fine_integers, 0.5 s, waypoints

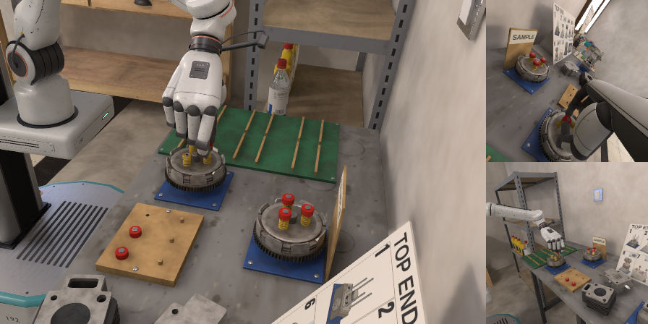R 624 -309 899, 0 -5 -100, 4 -100 5, 6, tips 26 47 153, 26 84 157, 9 64 89, -14 61 79, -31 59 72. Camera 804 -1034 1374, -12 82 -56, 98 17 5
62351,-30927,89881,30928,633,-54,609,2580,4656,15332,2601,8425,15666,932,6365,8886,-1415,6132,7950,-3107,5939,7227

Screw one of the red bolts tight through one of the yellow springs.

62371,-30890,89850,30945,608,-107,0,2643,5190,15191,2638,7967,15405,930,6368,8876,-1457,6104,7956,-3035,5905,7277
